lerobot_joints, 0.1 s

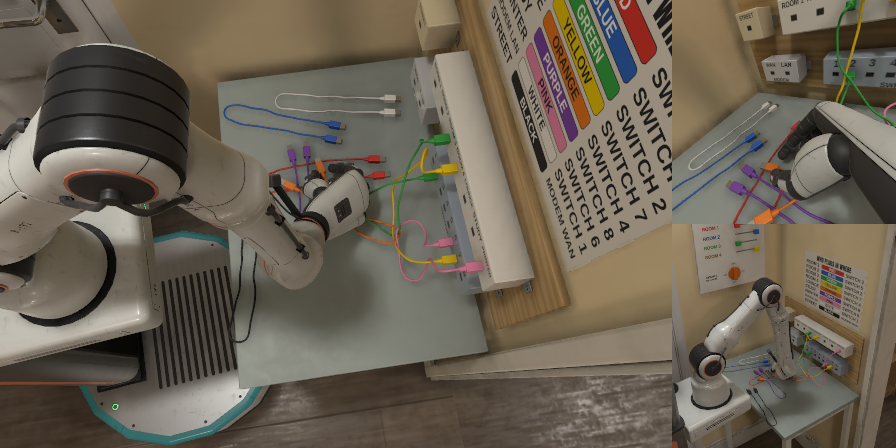R joints 11 44 129 -51 -60 84, 520 143 35, -11 69 -71, 99 13 -3, 7, tips 21 46 177, 22 87 178, 9 62 105, -14 57 94, -30 55 84. Torso joints 556. Camera 451 -270 920, 7 32 -95, 97 -24 -1
{"j1.pos": 10.6, "j2.pos": 43.9, "j3.pos": 129.0, "j4.pos": -50.7, "j5.pos": -59.5, "j6.pos": 84.1, "grip.pos": 5, "thumb_x.pos": 21.2, "thumb_y.pos": 45.8, "thumb_z.pos": 176.5, "index_x.pos": 22.3, "index_y.pos": 86.7, "index_z.pos": 178.3, "middle_x.pos": 9.1, "middle_y.pos": 62.4, "middle_z.pos": 105.3, "ring_x.pos": -13.9, "ring_y.pos": 56.8, "ring_z.pos": 93.7, "little_x.pos": -30.3, "little_y.pos": 55.5, "little_z.pos": 84.5, "t1.pos": 555.9}

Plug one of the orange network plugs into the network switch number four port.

{"j1.pos": 10.4, "j2.pos": 44.2, "j3.pos": 129.5, "j4.pos": -49.0, "j5.pos": -59.0, "j6.pos": 81.8, "grip.pos": 6, "thumb_x.pos": 21.3, "thumb_y.pos": 45.1, "thumb_z.pos": 176.6, "index_x.pos": 22.1, "index_y.pos": 86.7, "index_z.pos": 178.3, "middle_x.pos": 9.1, "middle_y.pos": 62.2, "middle_z.pos": 105.3, "ring_x.pos": -14.0, "ring_y.pos": 56.4, "ring_z.pos": 93.1, "little_x.pos": -30.1, "little_y.pos": 55.2, "little_z.pos": 84.2, "t1.pos": 555.9}
